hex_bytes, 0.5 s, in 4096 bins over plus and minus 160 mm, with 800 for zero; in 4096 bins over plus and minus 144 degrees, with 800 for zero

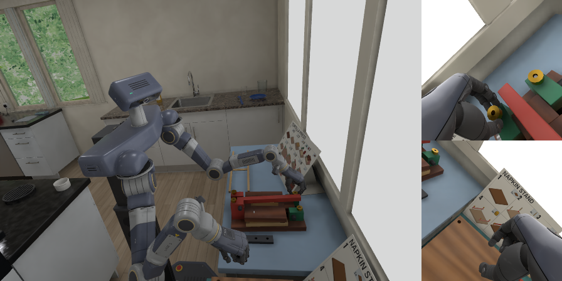R -7 645 493, 0 100 0, 100 0 4, 18, tips 15 24 125, 16 69 125, 7 44 74, -10 40 66, -22 39 59. L 316 786 931, -1 100 -4, -95 0 30, 18, tips 15 -29 124, 24 -62 126, 6 -62 125, -10 -43 56, -22 -42 51. Base. Camera 887, -6 43 90, 99 13 0

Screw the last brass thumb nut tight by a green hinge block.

800800800800800800D0D8008008008008008008008008008008008008008008007F97FD7FC7F08059CBF69800800800800800800800800800800800800800800800800800800
